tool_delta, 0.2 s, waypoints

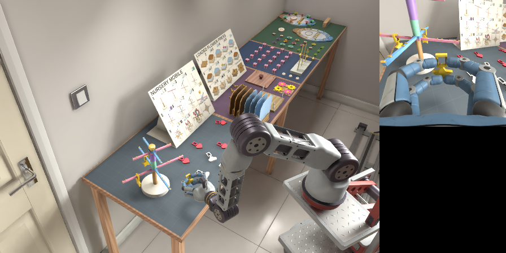R 2 1147 995, -56 23 80, 80 -9 59, 15, tips 18 -17 131, 18 14 130, -18 8 128, -18 -8 128. Base. Camera 2047, 0 64 76, 100 0 0

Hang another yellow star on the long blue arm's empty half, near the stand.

R493410454494510510485t500504498i500495498m500500500r500500500 B500500500
